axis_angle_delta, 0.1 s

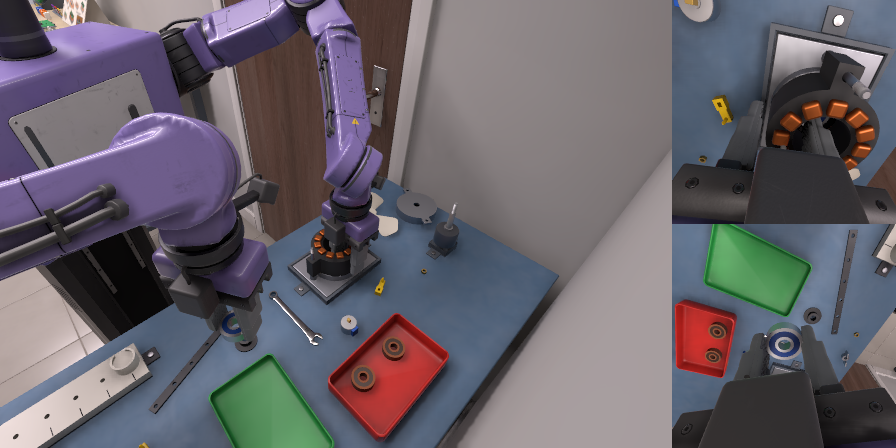R 454 -138 189, 0 0 -100, -99 -14 0, 35. L 493 121 50, 0 0 -100, -93 38 0, 42. Base. Camera 646 -289 544, -29 67 -68, 91 41 1

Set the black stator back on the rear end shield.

right position: 0.0 0.0 0.1; rotation: 0.29 -0.96 0.00 0.1; gripper: 0.0
left position: -0.1 -0.1 2.1; rotation: -0.17 -0.99 0.00 0.1
base: 0.0 0.0 0.0
